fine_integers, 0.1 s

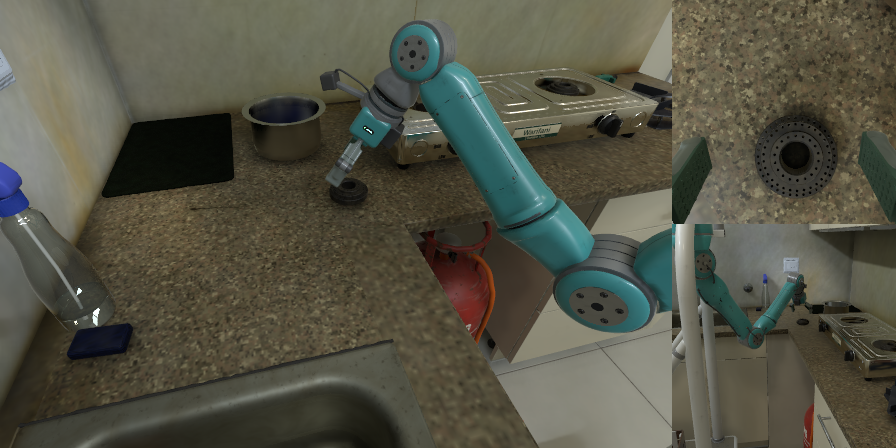R 825 441 931, 27 43 -86, 85 -53 0, 96. Camera 287 578 1265, 74 -17 -64, -24 -97 -1
82511,44078,93126,-24544,-13670,-6650,9593

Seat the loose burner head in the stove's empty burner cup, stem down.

82663,43336,91577,-24624,-13568,-6648,9593
